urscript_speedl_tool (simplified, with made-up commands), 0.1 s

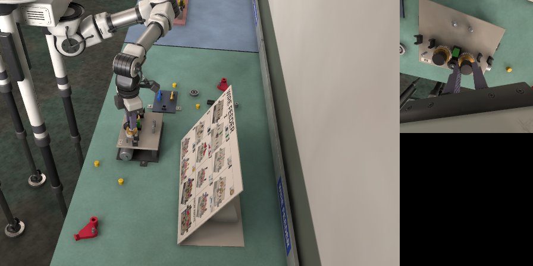R -170 899 977, 1 100 0, 47 -1 -88, 25. Base. Camera 1016, 5 69 72, 100 -7 0

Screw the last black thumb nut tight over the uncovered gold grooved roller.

speedl(in_tool([-0.002, -0.004, 0.024, 0.00, 0.00, 0.00]), a=5)
rq_move(212)
set_base([0.000, 0.000, 0.00])
